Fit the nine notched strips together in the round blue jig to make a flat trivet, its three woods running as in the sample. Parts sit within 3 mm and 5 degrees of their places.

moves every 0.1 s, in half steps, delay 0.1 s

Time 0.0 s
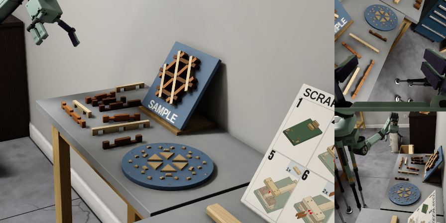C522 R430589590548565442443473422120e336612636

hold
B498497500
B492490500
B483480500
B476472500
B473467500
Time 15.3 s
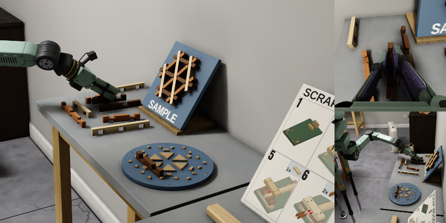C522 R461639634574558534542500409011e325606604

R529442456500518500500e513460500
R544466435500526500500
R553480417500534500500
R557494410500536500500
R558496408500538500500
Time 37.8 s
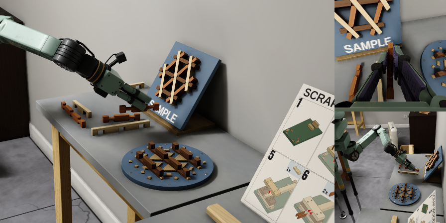C522 R490626578578558524529500404011e361584606

R554504406498518499500e579500490
R550504409498518499500
R550506409500518500500
R550508409500518500500
R541522427498516499500e558514487
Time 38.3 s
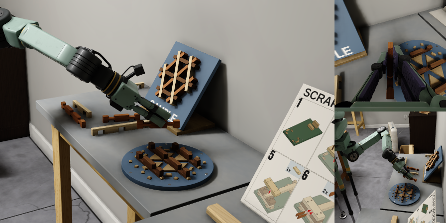C522 R504628553581558511513500401011e382584603

R529536447496516498500
R514530471
hold
hold
hold
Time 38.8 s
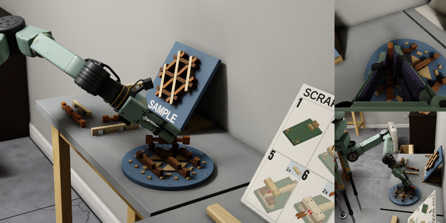C522 R509633543582557503505498400011e392588601

hold
hold
hold
R499500502
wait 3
R502510501
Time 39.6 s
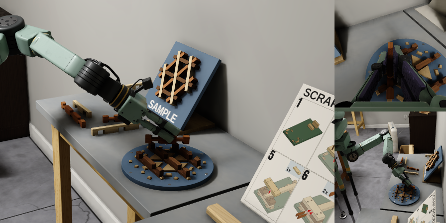C522 R509633543582557503505498400011e392588601

R502520501
R500526500
R498524499
R500524500
R500522500
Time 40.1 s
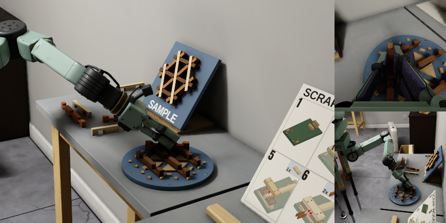C522 R509638543582557503505498400011e392592602

R500512500
hold
R500502500
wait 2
R500502500500500500510
R500502500500500500504
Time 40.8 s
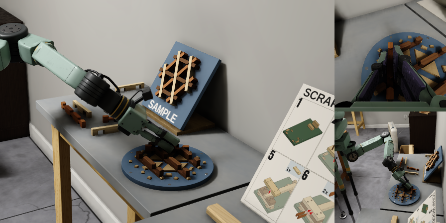C522 R509641543582557503505498400011e393594602

hold
hold
hold
hold
R499464502e494468495
R496432509500500500515e482444491
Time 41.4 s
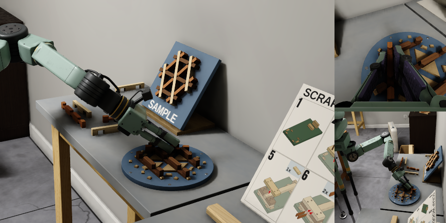C522 R509641543582557503505498400015e393594602

R478428534502496501500e457448501
R462448562501492503500e435466510
R451472583502490501500e418480517
R447490588500490500500e413492517
R445498591500488500500e411500516
